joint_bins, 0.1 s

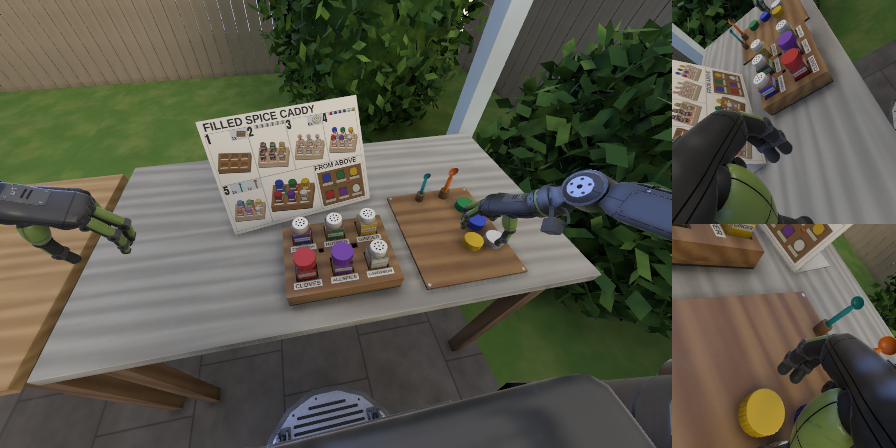R joints 95 88 -115 94 117 -40 -46, 421 -453 60, -1 0 -100, 81 58 0, 69, tips 15 5 124, 24 89 125, 6 89 125, -10 41 66, -21 40 59. L joints 74 76 -63 98 119 -82 -58, 412 332 211, -1 0 -100, -17 99 0, 61, tips 15 -9 125, 24 -85 126, 6 -85 125, -10 -40 66, -21 -39 60. Torso joints 455. Base. Head -11 50. Camera 97 -15 571, 63 -12 -77, -19 -98 0

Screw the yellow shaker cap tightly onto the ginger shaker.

126 127 127 126 130 130 126 179 128 131 128 128 125 128 128 126 128 128 128 128 128 128 128 128 128 128 128 128 128 128 162 128 128 128 128 128 128 128 128 128 128 128 128 128 128 128 128 128 128 128 128 128
